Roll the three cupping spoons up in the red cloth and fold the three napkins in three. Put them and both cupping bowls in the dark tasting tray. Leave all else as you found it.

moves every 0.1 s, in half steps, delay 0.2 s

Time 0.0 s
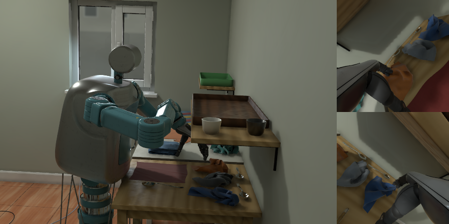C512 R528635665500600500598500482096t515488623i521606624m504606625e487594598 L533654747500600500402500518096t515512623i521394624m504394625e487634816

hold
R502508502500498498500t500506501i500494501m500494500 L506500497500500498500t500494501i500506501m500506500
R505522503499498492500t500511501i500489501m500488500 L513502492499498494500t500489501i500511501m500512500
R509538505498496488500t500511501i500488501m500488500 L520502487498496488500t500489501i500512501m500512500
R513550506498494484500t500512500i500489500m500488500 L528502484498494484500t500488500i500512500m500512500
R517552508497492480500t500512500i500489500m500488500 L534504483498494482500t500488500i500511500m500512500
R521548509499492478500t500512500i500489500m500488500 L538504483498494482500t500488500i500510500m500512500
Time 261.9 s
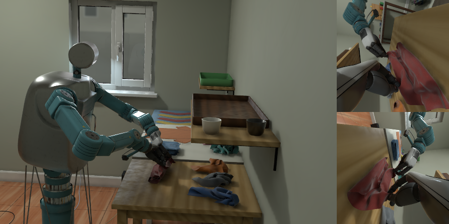C512 R498658702566575496519489598000t517549622i522560625m505540622e428613618 L504661739565576495496510599000t512457624i522452625m504451625e446628832

hold
hold
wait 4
R492504501499500494500 L492502501501500494500
R482506502498500488500 L482504502500500488500
R474510502496498484500 L474506504502500484500
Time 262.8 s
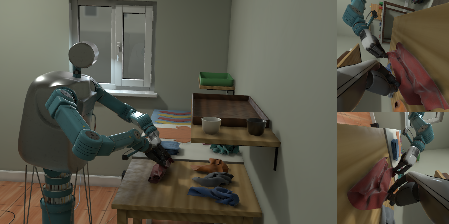C512 R498658702567574496518489598000t517549622i522560625m505540622e428613618 L503661739566575495496510599000t512457624i522452625m504451625e445628832

R470512502495496480500 L470506504501502480500
R470514502495496478500 L468506504501502478500e465522513
R470514504495498478500 L466508505501502478500
R470514504495498480500 L468510504501502480500
R470518504495498480500 L470512502501502480500
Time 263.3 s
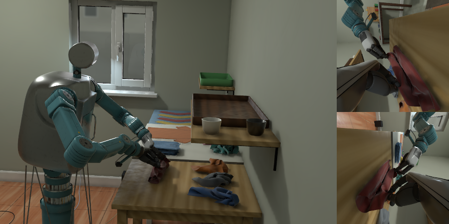C512 R492660702578562495514490598000t517549622i522560625m505540622e421620617 L496662740578562495498509600000t512457624i522452625m504451625e438634835

R472518502497498480500 L470512502499500480500
R472518502497498480500 L470514502500500482500
R474520504496498482500 L470516502501500482500
R476522503496498482500 L472518502501500482500
R478522503498500482500 L474518502500500482500
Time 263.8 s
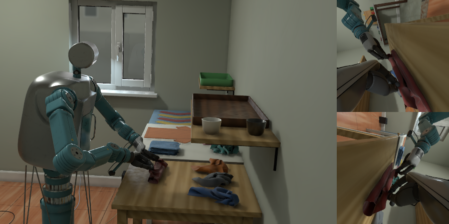C512 R485664703587549494511491599000t517550622i522561625m505540622e411628617 L489665741587549495501509600000t512457624i522452625m504451625e427641836

R480518503498500484500 L478516501500500484500
R484514502498500488500 L482514500500500488500
R490512499499500492500 L486510500501500492500
R494508501 L492508501
R498502500500500498500
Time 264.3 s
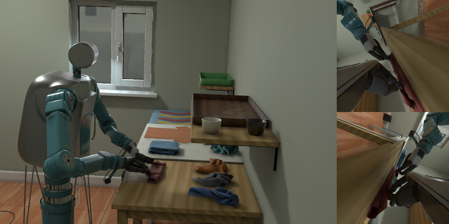C512 R480669704593536494510492599000t517550622i522561625m505540622e402635620 L483668741593536495502509600000t512457624i522452625m504451625e415647836

hold
R500500500
hold
R498500500 L498500500500500498500
R494500501500500498500 L492500501499500496500
R490500501499500494500 L486500502499500496500
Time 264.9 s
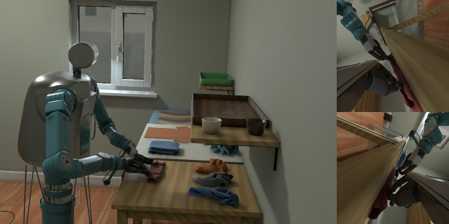C512 R479669704594534494509492599000t517550622i522561625m505540622e400636620 L482669742594535495502508600000t512457624i522452625m504451625e413648835

R488500502499500494500 L484500504499500494500
R488502502499500492500 L486500504499500492500
R490502501499500490500e486506502 L486502502499500490500
R492506499500500488500 L486504502500500488500
R494508499500500486500 L488508502500500484500
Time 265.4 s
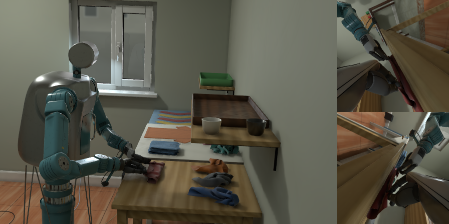C512 R477669704595529494509492599000t517550622i522561625m505540622e397637621 L479669742595530494503509600000t512457624i522452625m504451625e409649836

R494510501498500486500 L488510502500500484500
R496510503498500488500 L490510501498500488500
R496508503499500492500 L494508501499500494500
hold
R500500500
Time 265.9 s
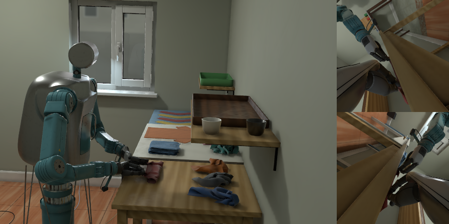C512 R476671704598518494508492599000t517550622i522561625m505540622e392640623 L476671743598519494504509599000t512456624i522452625m504451625e398652833

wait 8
Rt501517491i498485494m500499499 Lt506476489i497515493m501508496
Rt500507496i498490496m500507501 Lt505486494i498506497m500501498
Rt499490501i499498499m499516503 Lt504504499i499490501m500490501
Rt499481502i500502500m499518503 Lt503513501i500484502m500489501
Rt499479503i500503501m499519504 Lt504515501i500485500m500489500
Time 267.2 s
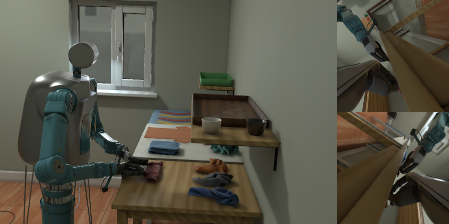C512 R475671704598518494508492599000t516549622i521561625m505542621e392641624 L476671743598518494504509599000t511456624i522451625m504449625e397652833

Rm500511502 Li500492499
Rt500495501 Lt501504500i500498499
Lt500501500
Rt500501500m500501500 Li500501500
hold
hold
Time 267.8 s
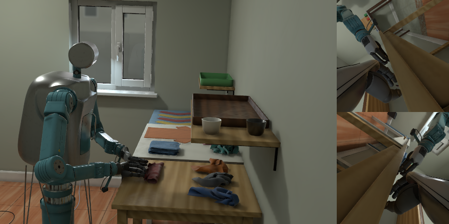C512 R475671704598518494508492599019t515529625i521564626m504563625e392641624 L476671743598518494504509599019t515470624i521436625m504436625e397652833

hold
hold
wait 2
R494492499501500508500 L496490501501500506500
R488482500502500516500 L490482501500500514500
R488474500503500522500 L490474503501500522500
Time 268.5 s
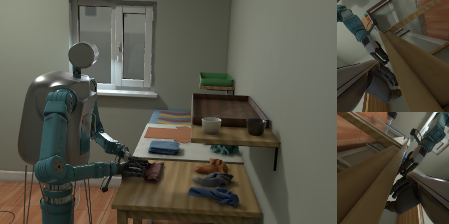C512 R475671704598518494508492599019t515530625i521564626m504564625e392641624 L476671743598518494504509599019t515471624i521436625m504436625e397652833

R492470499502500528500 L494470503502500528500
R500468500502500532500 L500468502500500532500
R504468501505500534500 L506468499501498534500
R506470501505502534500 L510470501501498534500
R508472501505502534500 L512470500499500535500
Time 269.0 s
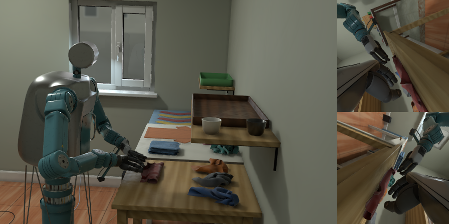C512 R473665704592538494510492599019t515530625i521564626m504564625e398634618 L474665743592538494502509600019t515471624i521436625m504436625e409647839

R512474500505502534500 L516474500499500535500
R514478500505502534500 L518478500500498532500
R514484500503502534500 L516484500500498532500
R514492500503502534500 L516490500499498535500
R514496502505502534500 L520494499499498535500
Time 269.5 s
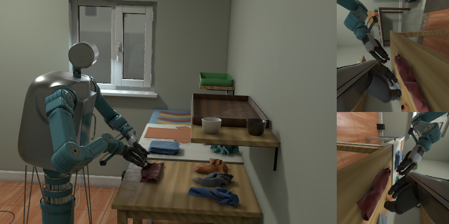C512 R475659704577563495514492599019t515530625i521564626m504564625e412625615 L477659743577563496498509600019t515471624i521436625m504436625e426640839

R516496502505502534500 L522496501499498535500
R520498501505502534500 L520498501501498534500
R522500501505504534500 L522498501500498532500
R524500499504504532500 L524500499500498532500
R524500499504502532500 L524502499500496532500
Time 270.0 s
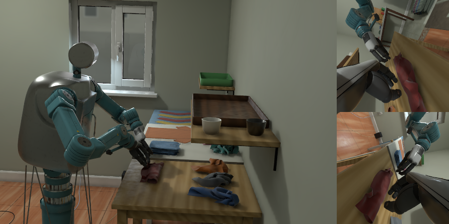C512 R479658705555584496518493598019t515530625i521564626m504564625e422618616 L482658744554584497494508600019t515471624i521436625m504436625e437633837

R522500501504502528500 L520500499500496528500
R520500501503502524500 L518500501499498522500
R514502500502502518500 L514502500498500516500
R512502498502502512500 L510502501500500512500
L506502499
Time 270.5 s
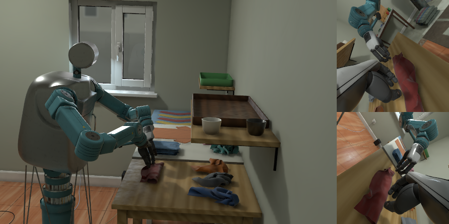C512 R484659705531595498522495597019t515530625i521564626m504564625e430614620 L486659744531595498490505599019t515471624i521436625m504436625e444629833

R502500500500500502500 L502500500500500502500
hold
hold
hold
R501498494501506506500 L507504495501496504500t500495500i500504500m500505500
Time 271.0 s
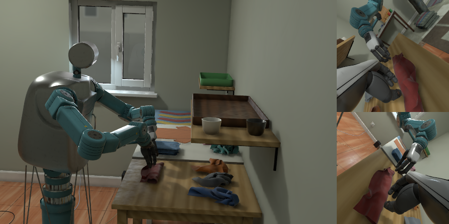C512 R485659705526597498523496597019t515530625i521564626m504564625e432613621 L487659743525597498489505599019t515471624i521436625m504436625e446628832

R502494486504512512500 L512506488499494506500
R505490479506518515500 L516508482499494508500i500505500m500505500
R506490473509520519500 L517510479499494508500t500498500i500502500m500501500
R506490469509522521500 L517512479499492510500t501494499i499504499m500503499
R506490467509522519500 L514512484499492510500t500499500i500502500m500501500
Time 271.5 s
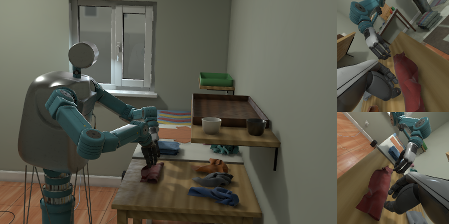C512 R485658701517599499532495595019t515530625i521564626m504564625e431612620 L490660741521598499486505599010t515466624i521441625m504442625e447628829

R506490467508522515500 L509512489499494508500t500497499i500503499m500502499
R505492465508524511500 L505514491499496506500t501490497i500507498m501504499
R505492463506524503500 L503516492t500499500i500501500m500501500
R504492459504524499500 L501516494t500496499i500502500m500501500
R504490459504524497500 L499516496t499505502i500497501m500498501
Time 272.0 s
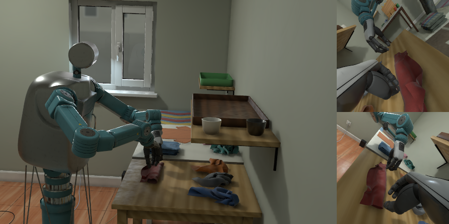C512 R486655693504600505552494585019t515530625i521564626m504564625e427610616 L492664737513599499480504598000t516459623i521447624m504445624e449629823

R505492461504522497500 L500516498i500497501
R504494467502518498500 L500512498
R505496475502514498500 L500508498m500499500
R502498488 L500504500
hold
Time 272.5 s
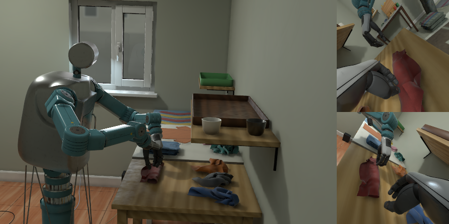C512 R487654684506600507566491574019t515530625i521564626m504564625e419607610 L492667736513599499480504598004t515463624i521444625m504444625e448631822

hold
hold
L496500503
L493500505e499496510
L487500510
L484500512
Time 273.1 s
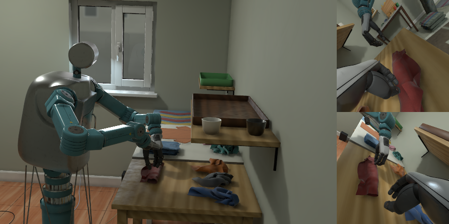C512 R488653682507599507568490572019t515530625i521564626m504564625e418607609 L492668737513599499480504598005t515463625i521443625m504443625e448631823

L480502515
L478500513
L478500515
L478500517
L478502517
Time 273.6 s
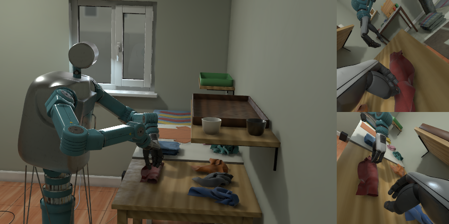C512 R488653682507599507568490572019t515530625i521564626m504564625e418607609 L488668740514599499480504598005t515463625i521443625m504443625e446631827

L478502515
L478502515
L478504517
L478508517
L478508517
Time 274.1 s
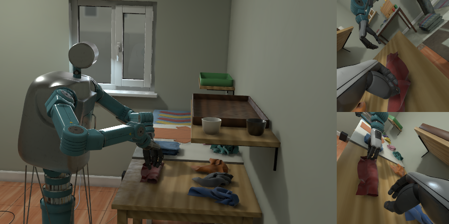C512 R488653682507599507568490572019t515530625i521564626m504564625e418607609 L482668744514599499480504598005t515463625i521443625m504443625e442632832

L480508515
L478510515
L478512515
L478514515
L480514515
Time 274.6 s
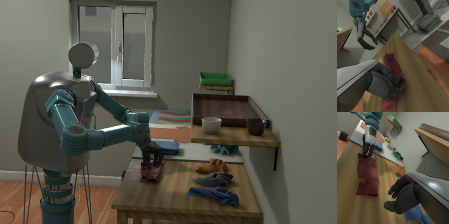C512 R488653682507599507568490572019t515530625i521564626m504564625e418607609 L476670748514599499480504598005t515463625i521443625m504443625e437632837

L480512515
L478508515
L478504515
L478498517
L480492517500498500500
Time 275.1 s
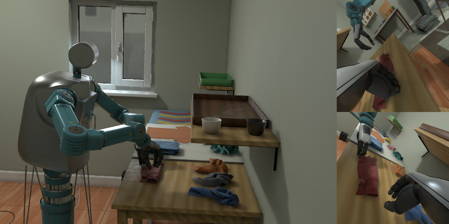C512 R488653682507599507568490572019t515530625i521564626m504564625e418607609 L470673752514599499480504598005t515463625i521443625m504443625e432632842

L488488516500492502500
L496486513499486506500
L502482512497480508500
L502480512495478507500
L501478510495478507500
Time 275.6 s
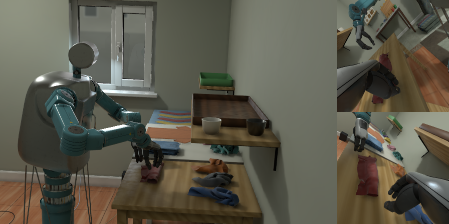C512 R488653682507599507568490572019t515530625i521564626m504564625e418607609 L467672756513599499476504597005t515463625i521443625m504443625e429630846

L501476508497480506500
L503478508497482506500
L503478508497484506500
L503480506497486505500
L503482504499488504500
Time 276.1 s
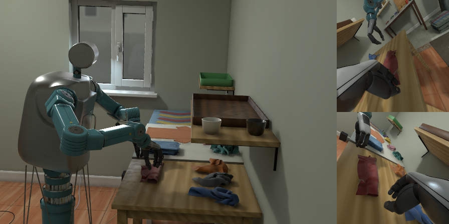C512 R488653682507599507568490572019t515530625i521564626m504564625e418607609 L467666758507600497458505591005t515463625i521443625m504443625e428629848

L502486502499492504500
L502490502498494502500
L500494502
L500498500500498500500
hold
